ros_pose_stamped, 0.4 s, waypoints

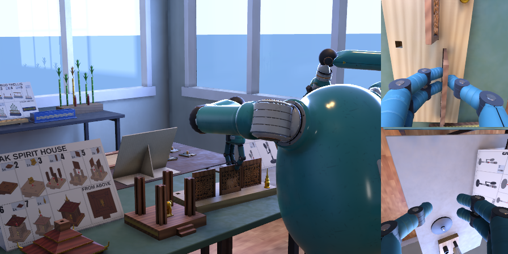R 393 -413 325, 34 -16 -93, 94 4 34, 35, tips 0 -26 146, 12 26 146, -12 25 146. L 488 -57 135, 0 1 -100, -100 8 0, 1, tips 0 10 145, 12 -8 146, -12 -8 147. Camera -867 1232 638, 77 -61 -18, -62 -78 -1
right_pose: {position: {x: 0.3929, y: -0.4129, z: 0.3250}, orientation: {x: 0.688, y: 0.699, z: 0.066, w: 0.180}}
right_gripper: {position: 0.0346}
right_thumb: {thumb_x: 0.0000, thumb_y: -0.0262, thumb_z: 0.1456}
right_index: {index_x: 0.0115, index_y: 0.0256, index_z: 0.1464}
right_middle: {middle_x: -0.0115, middle_y: 0.0254, middle_z: 0.1464}
left_pose: {position: {x: 0.4881, y: -0.0568, z: 0.1347}, orientation: {x: -0.680, y: 0.733, z: 0.005, w: 0.003}}
left_gripper: {position: 0.0014}
left_thumb: {thumb_x: 0.0000, thumb_y: 0.0101, thumb_z: 0.1450}
left_index: {index_x: 0.0115, index_y: -0.0085, index_z: 0.1461}
left_middle: {middle_x: -0.0115, middle_y: -0.0083, middle_z: 0.1465}

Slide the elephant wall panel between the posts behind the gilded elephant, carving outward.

right_pose: {position: {x: 0.3928, y: -0.4130, z: 0.3251}, orientation: {x: 0.688, y: 0.699, z: 0.066, w: 0.180}}
right_gripper: {position: 0.0347}
right_thumb: {thumb_x: 0.0000, thumb_y: -0.0271, thumb_z: 0.1455}
right_index: {index_x: 0.0115, index_y: 0.0266, index_z: 0.1463}
right_middle: {middle_x: -0.0115, middle_y: 0.0249, middle_z: 0.1463}
left_pose: {position: {x: 0.4881, y: -0.0568, z: 0.1517}, orientation: {x: -0.680, y: 0.733, z: 0.005, w: 0.003}}
left_gripper: {position: 0.0000}
left_thumb: {thumb_x: 0.0000, thumb_y: -0.0050, thumb_z: 0.1376}
left_index: {index_x: 0.0115, index_y: 0.0020, index_z: 0.1416}
left_middle: {middle_x: -0.0115, middle_y: 0.0041, middle_z: 0.1409}
